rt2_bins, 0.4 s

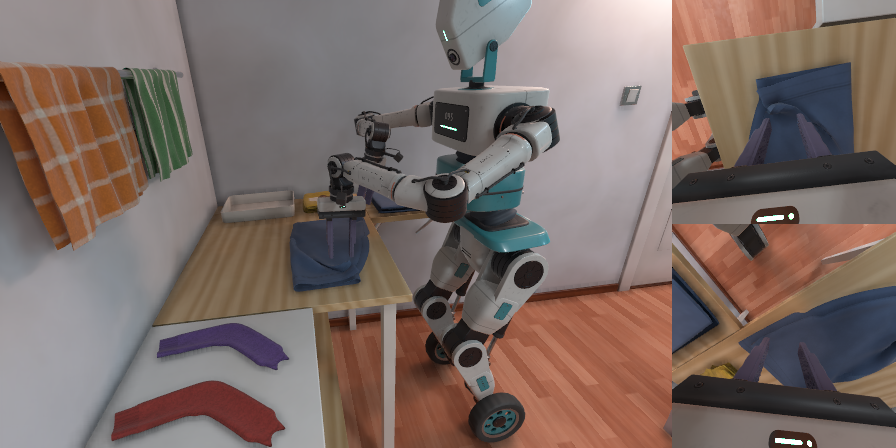R 375 -161 885, 20 -10 -97, 68 73 7, 53. L 513 103 839, 6 0 -100, 100 -5 6, 48. Base. Camera 663 994 1322, -14 -91 -40, -98 18 -6

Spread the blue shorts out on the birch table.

0 126 127 120 145 116 100 154 114 140 137 128 111 132 159 128 128 128
